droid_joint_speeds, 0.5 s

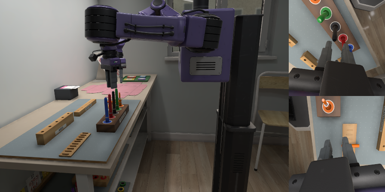R joints 139 39 23 112 -28 -53 -57, 458 -200 959, -4 28 -96, 99 16 0, 26. L joints 96 25 84 106 -53 -102 -23, 428 16 983, -1 0 -100, -71 71 0, 24. Torso joints 778. Base. Camera 158 915 1183, 13 -96 -26, -99 -13 -3

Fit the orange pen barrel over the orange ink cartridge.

[-0.07, -0.20, 0.00, -0.05, -0.33, -0.07, -0.26, 0.73, 0.33, -0.07, -0.32, -0.01, 0.12, 0.34, 1.72, 0.74, -0.003, 0.000, 0.000, 0.000]
